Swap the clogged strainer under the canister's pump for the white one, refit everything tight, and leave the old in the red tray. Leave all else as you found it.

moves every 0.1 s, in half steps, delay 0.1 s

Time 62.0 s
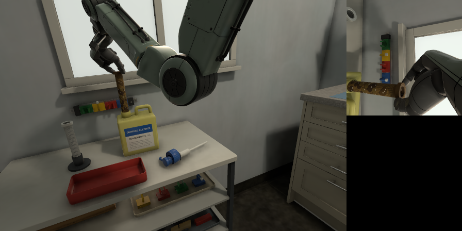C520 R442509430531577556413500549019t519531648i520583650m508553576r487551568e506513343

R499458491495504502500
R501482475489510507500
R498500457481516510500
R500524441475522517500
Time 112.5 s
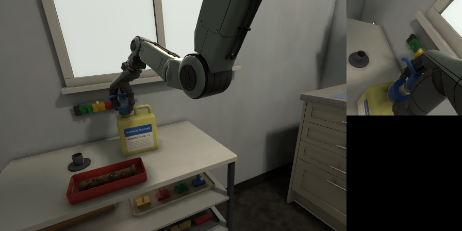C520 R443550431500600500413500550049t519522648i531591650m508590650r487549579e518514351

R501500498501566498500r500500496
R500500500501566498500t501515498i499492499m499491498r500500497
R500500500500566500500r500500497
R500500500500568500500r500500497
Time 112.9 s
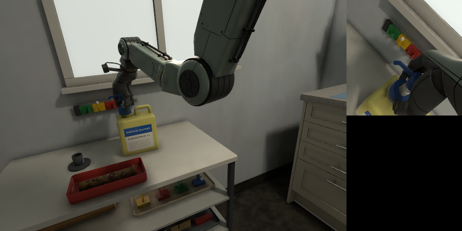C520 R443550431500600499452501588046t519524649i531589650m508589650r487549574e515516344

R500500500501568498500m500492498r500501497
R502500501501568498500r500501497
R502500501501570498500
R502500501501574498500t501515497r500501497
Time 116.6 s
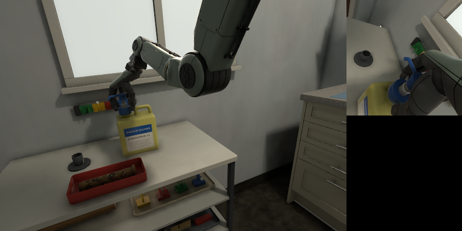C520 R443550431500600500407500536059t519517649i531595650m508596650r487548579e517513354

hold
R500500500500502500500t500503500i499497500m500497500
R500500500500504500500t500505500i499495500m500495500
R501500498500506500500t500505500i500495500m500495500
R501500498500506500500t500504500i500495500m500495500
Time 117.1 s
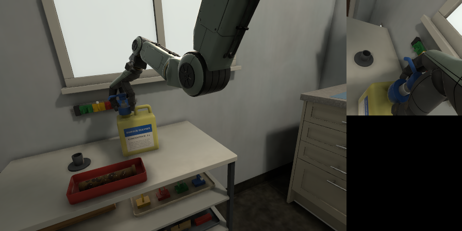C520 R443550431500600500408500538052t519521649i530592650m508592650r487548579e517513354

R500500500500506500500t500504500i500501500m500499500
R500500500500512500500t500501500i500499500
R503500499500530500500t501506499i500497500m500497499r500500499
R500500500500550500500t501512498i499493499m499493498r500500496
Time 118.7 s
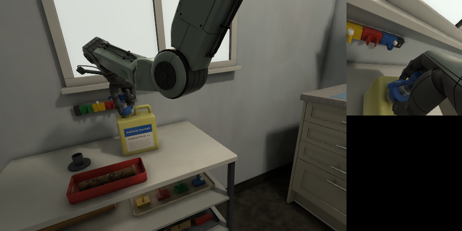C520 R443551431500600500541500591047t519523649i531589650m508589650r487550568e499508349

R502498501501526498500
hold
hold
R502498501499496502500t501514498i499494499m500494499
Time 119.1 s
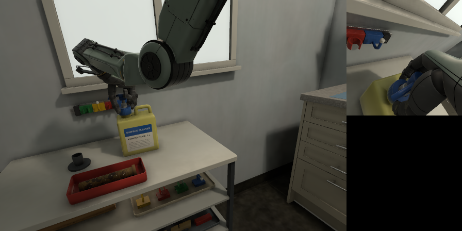C520 R443551431500600500556500583047t519523649i531589650m508588650r486551568e496505350

Rt500506499i500497499m500498499
R501500503500494500500t499500500i500501500m500501500
R501500503500494500500t500499500
R500498500500492500500i500501500m500501500
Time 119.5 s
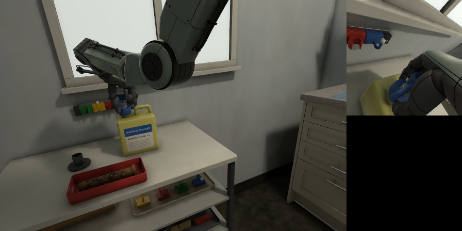C520 R443551431500600500554500584050t520521649i531589650m508589650r486551568e497506350

R500500500500486500500t500500499i500501500m500501500
R500500500500468500500t499499500i500503500m500503500
R500500500500450500500t499496500i500505500m500505500r500499502
R501500498500436500500r500499506
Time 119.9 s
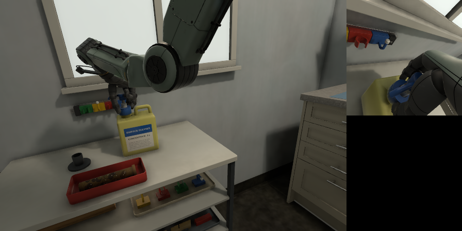C520 R443551431500600500537500593054t519519648i531592650m508591650r486551568e502510347

R503500499499428502500t500498500m500503500r500497508
R500500500499426502500r500498508
R500500500501428503500r500499505
R500500500501432503500r500500503
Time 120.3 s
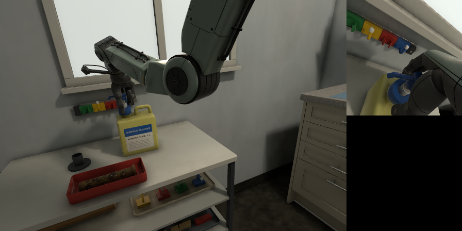C520 R443551431501600499491501600060t519517649i531595650m508595650r487548576e510514344

R500500500499432502500
R500500500499434502500r500500501
R500500500499434502500
R500500500499434502500
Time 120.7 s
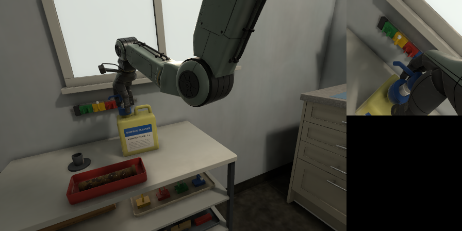C520 R443551431500600500438500578060t519516649i531595650m508595650r487548579e517516346

R500500500499436502500
R500500500498440499500
R499498502499454502500
R500500500499478502500
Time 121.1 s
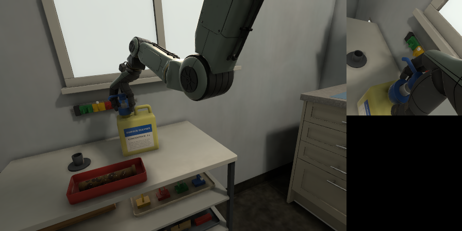C520 R443551431500600500411500546060t519516649i531595650m508595650r487548579e518514352

R501500498
hold
hold
Rt500503500i500497500m500497500
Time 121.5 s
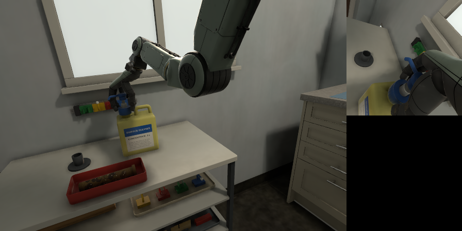C520 R443550431500600500407500537060t519516649i531595650m508595650r487548579e518513354

R499502502498502499500t500505500i500495500m500495500
R500500500498504499500t500505500i500495500m500495500
R500500500500506500500t500504500i500495500m500495500
R500500500500508500500t500504500i500495500m500495500
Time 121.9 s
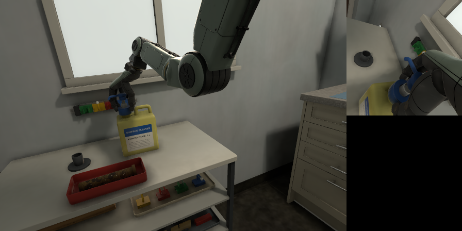C520 R443550431500600499408500539051t519521649i531590650m508591650r487548579e517513353

R501500498500512500500t500499500i500499500m500499500
R503500499500530500500t501505499i499497499m500498499r500500499
R502500501501550498500t501511498i499495499m500495498r500500497
R500500500501562498500t501515498i499492499m500492498r500500496
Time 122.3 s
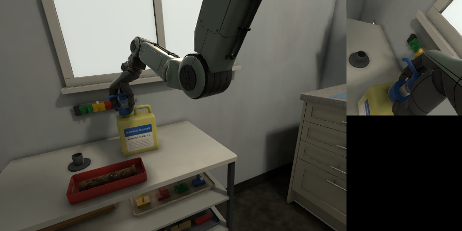C520 R443551431500600499413500550049t519522649i531589650m508590650r487548579e518514351

R501500498503566499500r500500496
R500500500503566499500t501514498i499491499m500491498r500500497
R500500500500566500500r500500497
R502500501500568500500r500501497
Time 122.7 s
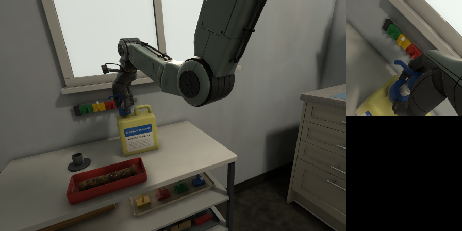C520 R443551431500600500447500585047t520524648i531589650m508589650r487548574e516516345

R502500501501568498500i499491498r500501497
R500500500501568498500r500501497
R500500500500570500500
R503500499498574499500t499514497m500492498r500501498
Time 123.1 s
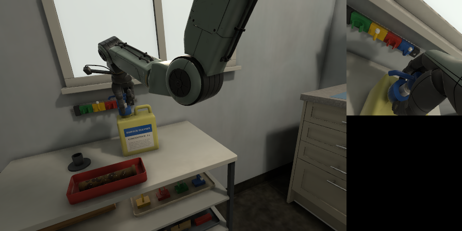C520 R443551431500600500503500600046t520523649i531588650m508589650r487550570e507513345

R503500499499572497500
R501500498501564498500r500501498
R503498499501546498500
R503498499500522500500
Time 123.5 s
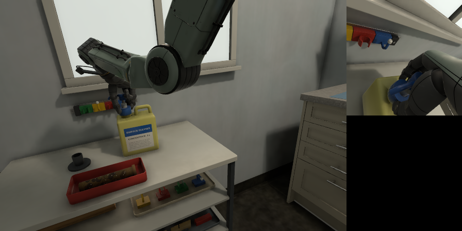C520 R442551431500600500551500586046t520523648i532588650m509589650r487551568e497506350

hold
hold
R503498499500500500500
hold
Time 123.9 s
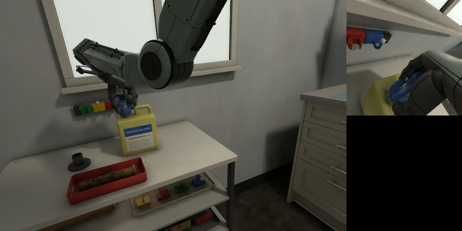C520 R443551431500600500556500583046t520523648i532588650m509588650r487551567e496505351

hold
hold
R503498499500496500500t500513498i499493499m499494498r500501500
R501500498498494499500t500506499i499497499m500497499
R501500498498494499500t499500500i500501500m501500500r500499500
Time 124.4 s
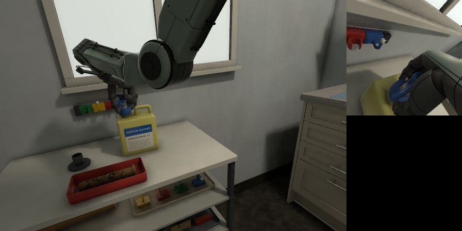C520 R443551431500600500555500583047t520523648i532588650m508588650r486551567e496505350

R503498499500492500500t499499500m500501500r500499500
R503498499500490500500t499499500
R500500500500486500500i500501500m500501500
R500500500499470502500t500498500i500502500m500502500
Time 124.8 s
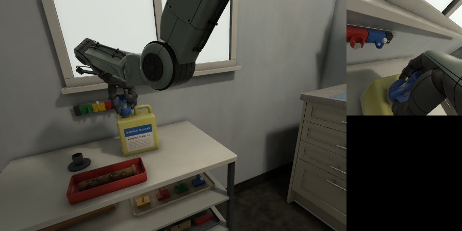C520 R443551431501600499550500586050t520521648i532590650m508590650r487551567e498507350

R500500500499450502500t500495500i500505500m500505500r500500502
R500500500499434502500i499504500r500499506
R500500500502426501500t500498500r500499506
R500500500501426503500r500499507
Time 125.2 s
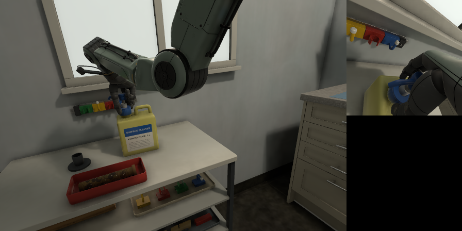C520 R443551431501600499512501599059t520517648i531595650m508595650r487550571e508513345

R500500500499430502500r500499506
R499498502499432502500r500499505
R499500502499432502500
R499500502501432503500
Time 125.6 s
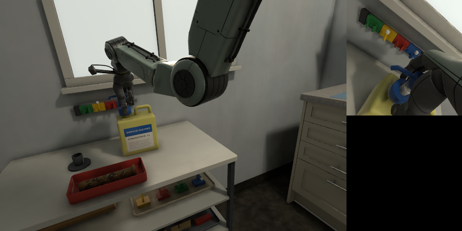C520 R443551431501600499459501591059t520517648i531595650m508595650r487548579e515515345

R502500501499432502500r500500501
R502500501499434502500
R500500500499436502500
R500500500499440502500
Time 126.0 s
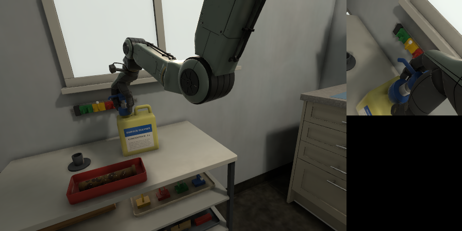C520 R443551431501600500424501565059t520517648i531595650m508595650r487548580e518515348

R499498502497454501500
R499498502497478501500
hold
hold
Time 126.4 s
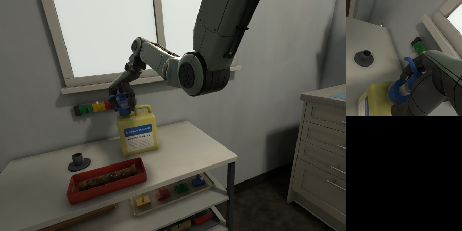C520 R443551431500600500407500536059t520517648i531595650m508595650r487548580e517512354

hold
Rt500503500i500497500m500497500
R500500500500502500500t500505500i500495500m500495500
R500500500500504500500i500495500m500495500
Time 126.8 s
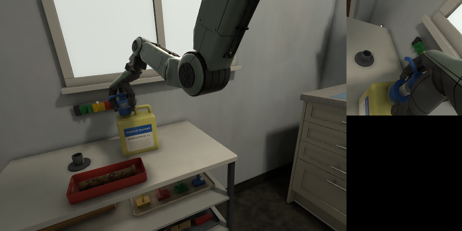C520 R443551431500600499407500537056t520518648i531593650m508593650r487548580e517513354

R500500500500506500500t499504500i500495500m500495500
R501500498500508500500t499504500i500495500m499500500
R501500498500512500500t500501500i500499500m500499500
R501502498500530500500t501507499i499497499m500496498r500500498
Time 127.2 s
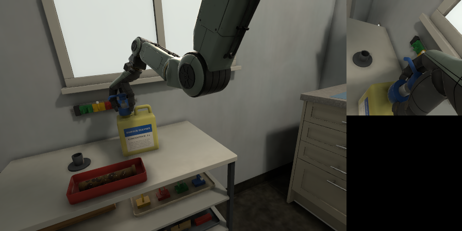C520 R443551431500600499409500541049t519522649i531589650m508590650r487548580e517513353

R502502501500550500500t502512498i499494499m500492498r500500496
R500500500500560500500t502514498i499493499m500492498
R500500500501564498500t502514498i499491499m500491498r500500496
R500500500501566498500r500500497
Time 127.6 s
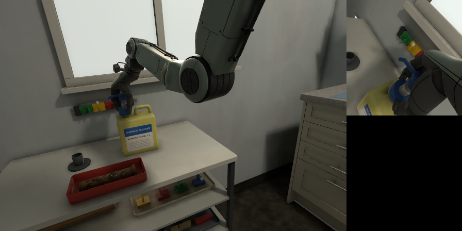C520 R443551431500600499431501573047t520524648i531589650m508589650r487548576e517515346

R501500498502566501500r500500497
R501500498502566501500t501515498r500501497
R500500500501568498500
R500500500499568497500r500501497
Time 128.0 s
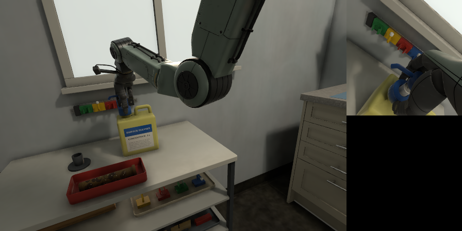C520 R443551431499600500475500597046t520523649i531588650m508589650r487549572e512515344

R500500500501570498500
R500500500501574498500r500501497
R500500500500572500500
R502500501500564500500
